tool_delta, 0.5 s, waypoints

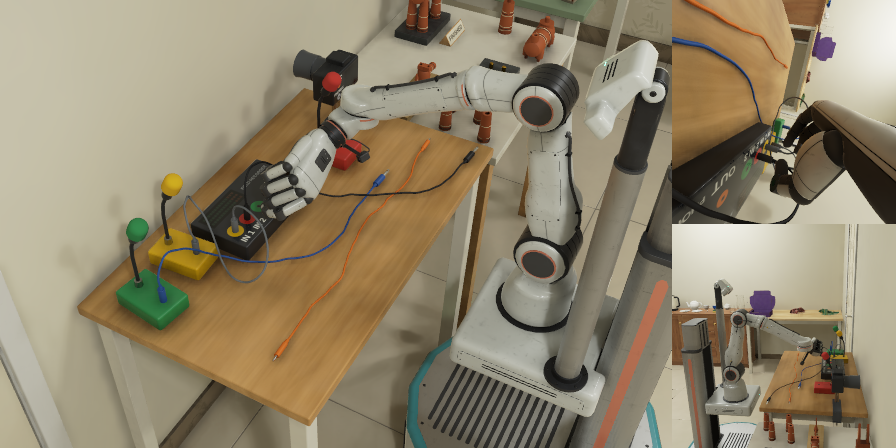R -164 1165 1314, -87 49 1, 0 1 -100, 13, tips 24 42 155, 25 91 157, 9 61 105, -14 57 94, -30 56 84. Base. Camera 1266, 0 69 73, 100 0 0

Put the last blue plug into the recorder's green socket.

R528492429494520484499t500501500i500499500m500500499r500500499l500500500 B500500500
